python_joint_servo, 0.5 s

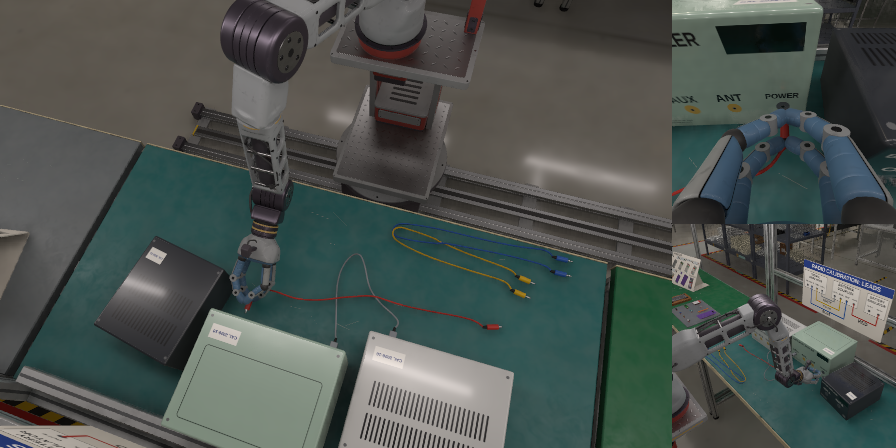R joints 16 68 104 -18 -53 93, 877 -142 74, 87 0 -49, -1 -100 -1, 0, tips 18 -2 145, 18 7 146, -18 8 147, -18 -7 147. Torso joints 564. Base. Camera 1059 192 1092, -37 -17 -91, -31 95 -6
arm.servo_j([0.286, 1.189, 1.816, -0.307, -0.923, 1.629])
arm.gripper.move(0.000)
arm.move_thumb(0.018, -0.002, 0.145)
arm.move_index(0.018, 0.007, 0.146)
arm.move_middle(-0.018, 0.008, 0.147)
arm.move_ring(-0.018, -0.007, 0.147)
torso.move(0.564)
base.move(0.000, 0.000, 0.000)

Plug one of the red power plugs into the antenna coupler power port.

arm.servo_j([0.281, 1.194, 1.803, -0.303, -0.915, 1.631])
arm.move_thumb(0.018, 0.031, 0.121)
arm.move_index(0.018, -0.039, 0.107)
arm.move_middle(-0.018, -0.039, 0.107)
arm.move_ring(-0.018, 0.040, 0.106)
